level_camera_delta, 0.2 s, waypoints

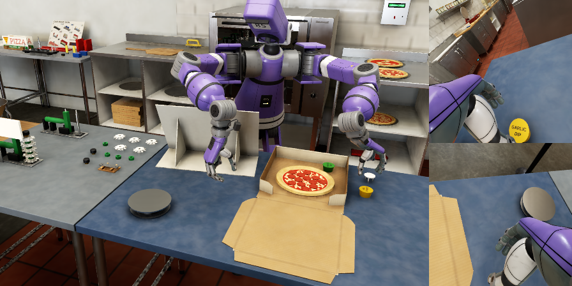R 49 625 1148, 49 86 12, -80 50 -32, 40, tips 15 19 124, 23 74 126, 6 75 125, -10 40 66. L 573 645 1212, 0 100 0, -96 0 -27, 60, tips 15 -9 125, 24 -84 126, 7 -84 125, -10 -40 66. Base. Camera 1570, 0 41 91, 100 -1 0

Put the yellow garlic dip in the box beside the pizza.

R500500500500500500501t500499500m500500500r500500501 L500502500500500500501t500501500i500498500m500498500r500500500 B500500500
